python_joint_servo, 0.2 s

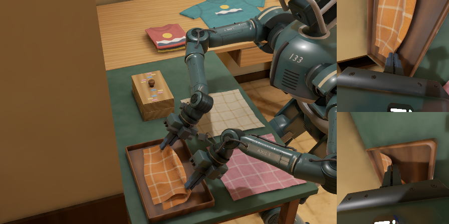R joints 90 4 -101 81 -129 73 -3, 577 56 39, 64 1 -77, -77 -1 -64, 3. L joints 80 58 -88 113 47 -64 -26, 551 252 42, 65 0 -76, -76 0 -65, 2. Torso joints 262. Base. Camera 835 1088 1062, -20 -75 -63, -96 28 -3
right.servo_j([1.578, 0.061, -1.768, 1.418, -2.246, 1.277, -0.048])
right.gripper.move(0.003)
left.servo_j([1.391, 1.021, -1.538, 1.964, 0.817, -1.121, -0.454])
left.gripper.move(0.002)
torso.move(0.262)
base.move(0.000, 0.000, 0.000)

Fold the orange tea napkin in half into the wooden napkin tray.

right.servo_j([1.578, 0.063, -1.769, 1.428, -2.248, 1.282, -0.042])
right.gripper.move(0.000)
left.servo_j([1.385, 1.027, -1.539, 1.976, 0.809, -1.121, -0.446])
left.gripper.move(0.000)
